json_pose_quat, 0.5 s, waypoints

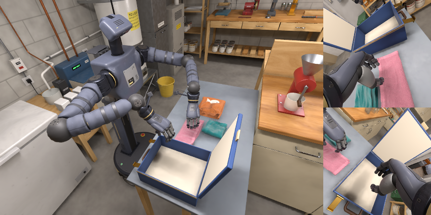R 477 -278 230, 1 0 -100, 99 12 1, 36, tips 15 21 124, 21 72 125, 4 72 125, -13 72 122, -28 75 109. L 528 -43 106, -2 6 -100, -30 95 6, 41, tips 15 -19 124, 21 -75 125, 4 -75 125, -13 -75 122, -28 -77 109. Base. Camera 754 -740 854, -39 66 -64, 89 45 -9
{"right": {"position": [0.477, -0.278, 0.230], "rotation": [0.004, 0.663, 0.749, 0.002], "gripper": 0.036, "thumb": [0.015, 0.021, 0.124], "index": [0.021, 0.072, 0.125], "middle": [0.004, 0.072, 0.125], "ring": [-0.013, 0.072, 0.122], "little": [-0.028, 0.075, 0.109]}, "left": {"position": [0.528, -0.043, 0.106], "rotation": [0.004, 0.150, -0.988, -0.031], "gripper": 0.041, "thumb": [0.015, -0.019, 0.124], "index": [0.021, -0.075, 0.125], "middle": [0.004, -0.075, 0.125], "ring": [-0.013, -0.075, 0.122], "little": [-0.028, -0.077, 0.109]}, "base": [0.000, 0.000, 0.000]}

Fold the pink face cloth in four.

{"right": {"position": [0.469, -0.293, 0.233], "rotation": [-0.001, 0.659, 0.752, 0.001]}, "left": {"position": [0.512, -0.095, 0.086], "rotation": [0.002, 0.037, -0.998, -0.042]}}
